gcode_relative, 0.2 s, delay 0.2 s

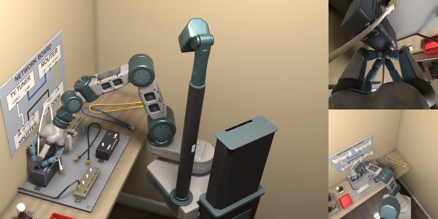R 306 575 117, -8 58 -81, -78 47 42, 16, tips 0 -17 158, 17 0 158, 0 18 158, -18 0 157. Base. Camera -910 912 1312, 64 -47 -61, -55 -83 7

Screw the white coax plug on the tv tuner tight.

G91 G1 X-1.3 Y0.8 Z-0.6 A0.1 B0.1 C-18.0 S0.0
M100 (thumb) 0.0 7.5 -3.0
M100 (index) -11.7 0.0 -5.2
M100 (middle) 0.0 -11.2 -4.9
M100 (ring) 9.2 0.0 -4.8
